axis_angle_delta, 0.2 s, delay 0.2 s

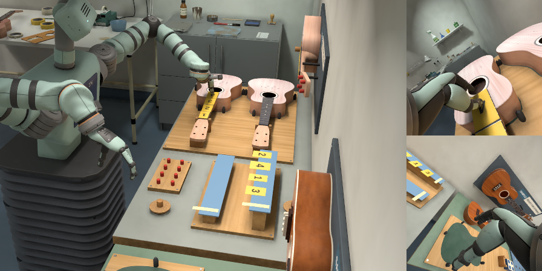R 381 -435 287, 0 0 -100, 97 -25 0, 81, tips 13 -10 103, 18 89 104, 3 90 105. L 446 530 85, 21 19 -96, 15 -98 -17, 10, tips 13 -34 104, 10 -77 107, 5 -37 59. Base. Camera 779 -1356 934, -17 86 -49, 98 20 2

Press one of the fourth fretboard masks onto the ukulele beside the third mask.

right position: 0.1 0.2 0.0
left position: -0.2 1.9 0.4; rotation: -0.55 0.82 0.17 0.4; gripper: 1.3; thumb: 0.0 0.2 0.1; index: 0.1 -0.5 -0.1; middle: 0.0 0.0 0.0
base: 0.0 0.0 0.0
